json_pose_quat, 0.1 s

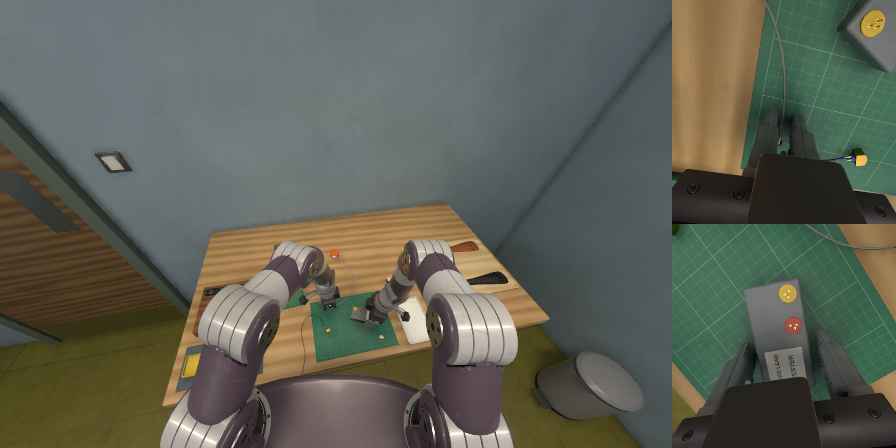R 408 -117 18, 6 30 -95, 97 -23 -1, 66. L 447 36 15, 2 -6 -100, -97 -26 0, 16. Base. Camera 25 1 875, 72 1 -69, 2 -100 0
{"right": {"position": [0.408, -0.117, 0.018], "rotation": [0.101, -0.775, -0.612, -0.120], "gripper": 0.066}, "left": {"position": [0.447, 0.036, 0.015], "rotation": [0.016, 0.792, -0.610, 0.024], "gripper": 0.016}, "base": [0.000, 0.000, 0.000]}

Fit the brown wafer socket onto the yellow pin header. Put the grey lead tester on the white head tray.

{"right": {"position": [0.407, -0.117, 0.017], "rotation": [0.102, -0.775, -0.612, -0.120], "gripper": 0.026}, "left": {"position": [0.447, 0.036, 0.013], "gripper": 0.000}}
